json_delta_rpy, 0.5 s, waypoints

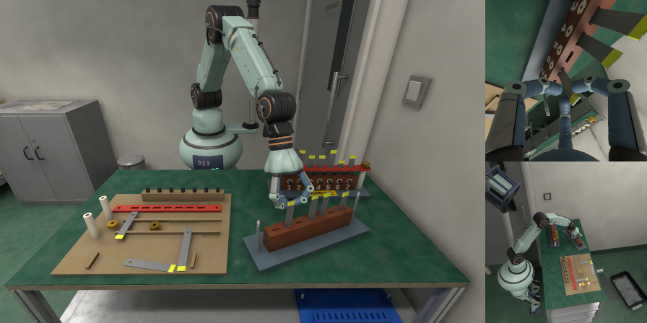R 593 278 125, 39 14 -91, 85 34 41, 18, tips 0 -15 131, 17 7 132, -16 7 132. Base. Camera 1040 156 493, -88 1 -47, 1 100 0

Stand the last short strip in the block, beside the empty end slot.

{"arm": {"position": {"x": -0.2, "y": -1.0, "z": -12.0}, "grip": 0.02, "thumb": {"thumb_x": 0.0, "thumb_y": -0.5, "thumb_z": 0.1}, "index": {"index_x": -6.0, "index_y": -0.8, "index_z": -3.0}, "middle": {"middle_x": 5.8, "middle_y": -0.9, "middle_z": -2.7}}, "base": {"forward": -0.1, "left": 0.0, "turn_left": 0.0}}
